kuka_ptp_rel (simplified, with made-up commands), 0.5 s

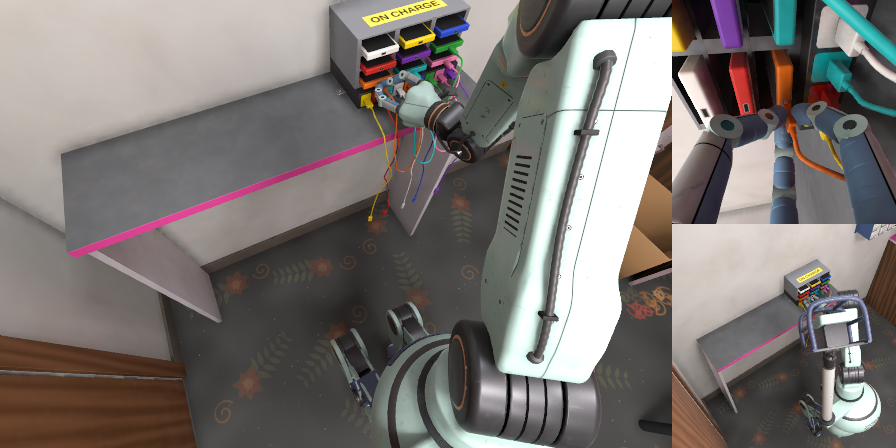R joints 34 29 122 132 71 50, 546 -179 918, 96 20 -17, -25 48 -84, 4, tips 0 -4 146, 9 10 147, -10 6 147. Torso joints 158. Base. Head -25 62. Camera 39 183 1389, 43 -20 -88, -42 -91 0

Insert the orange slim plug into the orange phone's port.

PTP_REL {A1 -0.44, A2 0.23, A3 -1.06, A4 0.20, A5 -0.75, A6 0.52}
GRIP(0.0)
